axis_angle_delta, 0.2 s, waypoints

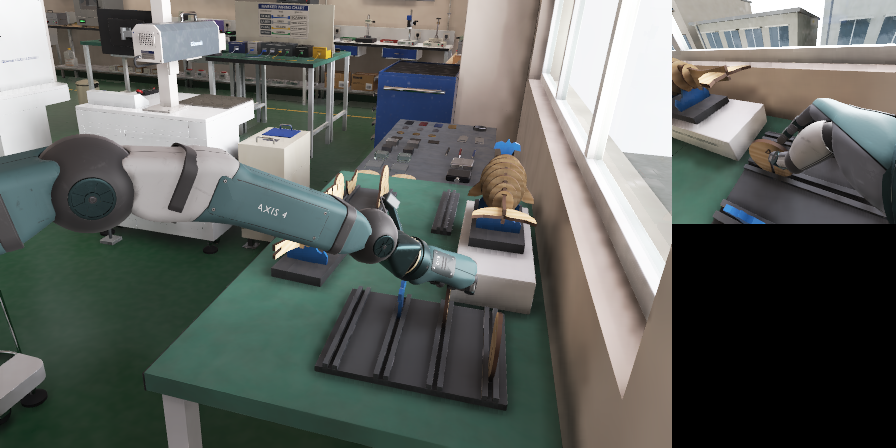R 173 853 103, -42 56 -72, 80 60 0, 7, tips 15 31 124, 16 63 125, 6 44 74. Base. Camera 664 217 541, -72 57 -40, 61 79 3

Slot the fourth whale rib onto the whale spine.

position: 0.1 0.0 -0.1; rotation: 0.58 0.48 0.66 0.1; gripper: 0.8; thumb: 0.0 0.0 0.0; index: 0.0 0.0 0.0; middle: 0.0 0.0 0.0
base: 0.0 0.0 0.0
